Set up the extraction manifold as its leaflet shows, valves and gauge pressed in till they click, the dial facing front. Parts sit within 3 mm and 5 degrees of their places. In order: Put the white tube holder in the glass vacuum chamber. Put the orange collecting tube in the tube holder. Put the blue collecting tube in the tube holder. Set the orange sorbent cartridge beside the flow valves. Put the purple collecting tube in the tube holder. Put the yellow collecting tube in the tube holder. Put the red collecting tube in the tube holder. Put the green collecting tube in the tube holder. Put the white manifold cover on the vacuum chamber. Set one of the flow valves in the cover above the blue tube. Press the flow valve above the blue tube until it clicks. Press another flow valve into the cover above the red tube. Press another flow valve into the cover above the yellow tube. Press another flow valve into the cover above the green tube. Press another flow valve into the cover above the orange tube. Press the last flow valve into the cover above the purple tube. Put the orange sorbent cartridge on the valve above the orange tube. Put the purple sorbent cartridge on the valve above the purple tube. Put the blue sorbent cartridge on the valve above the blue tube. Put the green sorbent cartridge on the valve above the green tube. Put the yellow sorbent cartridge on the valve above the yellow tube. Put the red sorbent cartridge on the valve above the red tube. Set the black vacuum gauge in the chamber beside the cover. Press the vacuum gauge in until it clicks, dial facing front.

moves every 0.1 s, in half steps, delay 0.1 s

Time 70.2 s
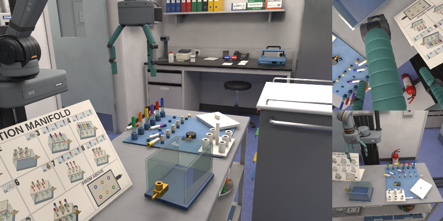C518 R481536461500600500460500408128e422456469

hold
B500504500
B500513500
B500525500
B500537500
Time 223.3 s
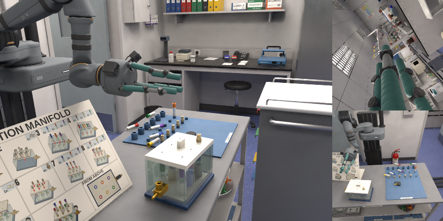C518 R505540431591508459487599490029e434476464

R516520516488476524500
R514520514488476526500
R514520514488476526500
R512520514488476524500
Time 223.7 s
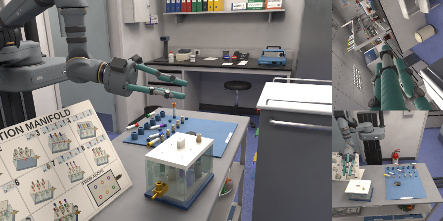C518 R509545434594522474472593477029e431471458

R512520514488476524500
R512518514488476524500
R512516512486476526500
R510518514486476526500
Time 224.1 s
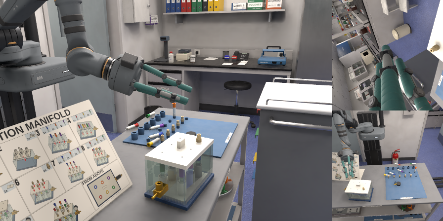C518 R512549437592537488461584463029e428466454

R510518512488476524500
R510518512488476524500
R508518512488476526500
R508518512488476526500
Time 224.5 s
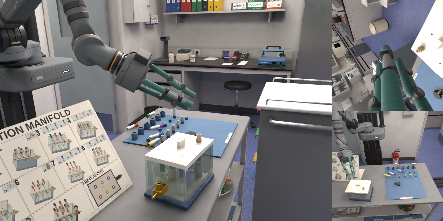C518 R514552440586551499456574449029e427462453

R508518512486476524500
R510516512486476524500
R510516512488478524500
R510518510488478526500
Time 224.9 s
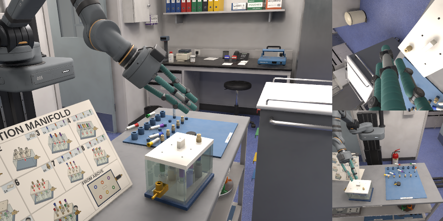C518 R516556443573568509455557432029e429460453

R508518512486476526500
R508518512486476524500
R508518512486478524500
R508520510486478526500
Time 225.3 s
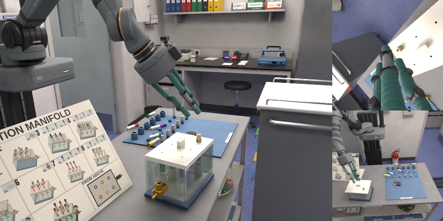C518 R518560445559580513458544420029e437459457

R508520512486476526500
R508520512486476526500
R506520510486478526500
R508520510486478526500
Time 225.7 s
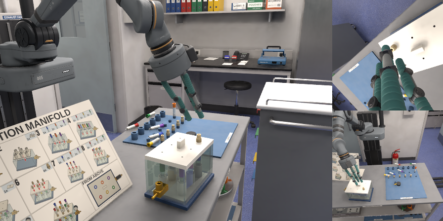C518 R520564447539591513468526409029e447463461

R508520510486476524500
R510522512486476524500
R510522510486476524500
R510526510486476526500
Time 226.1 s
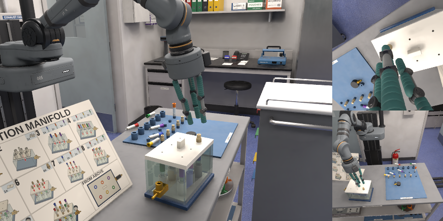C518 R521568449522597509479514403029e457471466

R506530508486478524500
R504532506488482520500
R502530504490486514500
R500518500494492508500
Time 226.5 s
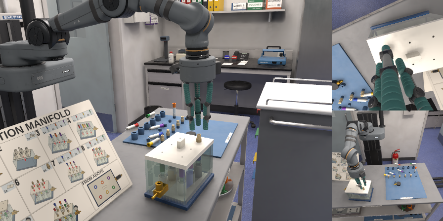C518 R523575451502600501495501400029e468485471

hold
R500500500
hold
R502502502
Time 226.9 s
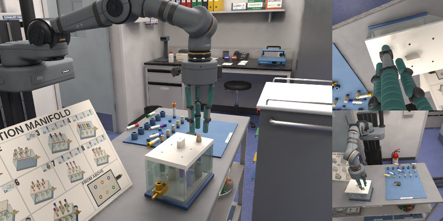C518 R523576451499600499498499400029e470490473

R502512500
R502524498
R502528498
R502524500
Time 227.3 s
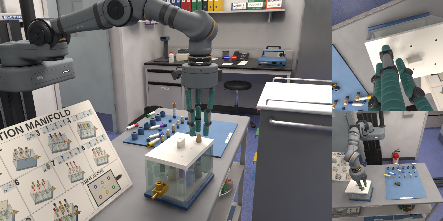C518 R523580451499600499498499400029e470491472

R502512500
R500504500
hold
R500500500500500498471
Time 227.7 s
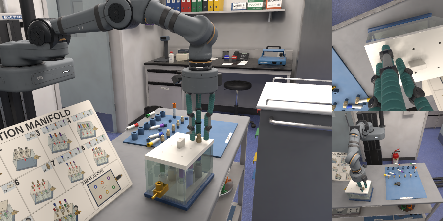C518 R523582451499600499498499400029e471493472

hold
hold
hold
hold
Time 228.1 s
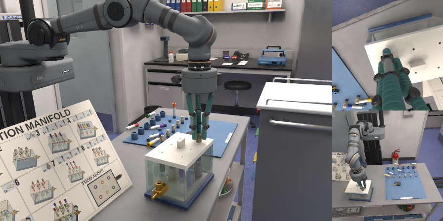C518 R523582451500600499498499400016e470492472

hold
hold
hold
hold
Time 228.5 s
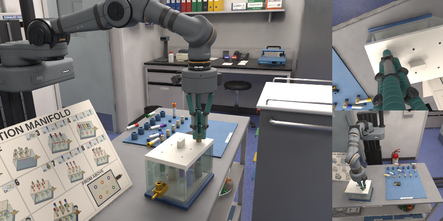C518 R523582451500600499498499400011e470492472

hold
R500510500
R500518500
R500524500
R500530500502500502500
R500532500
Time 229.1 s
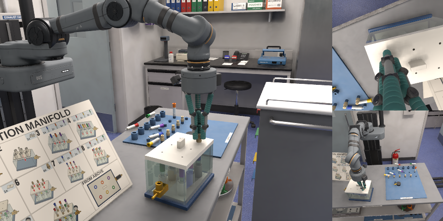C518 R523582451501600499498499400011e470493472

R502528500
R502516500
R502504500
R502500500
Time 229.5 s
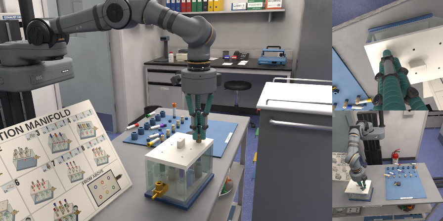C518 R523583451501600500498500400011e470494472

hold
hold
hold
R500500500500500500510
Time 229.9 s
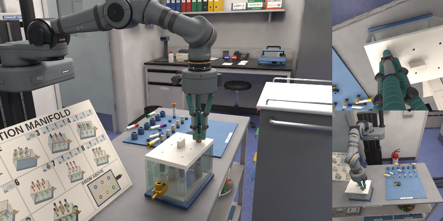C518 R523583451500600500498500400011e470493472

R500500500500500500509
hold
hold
hold
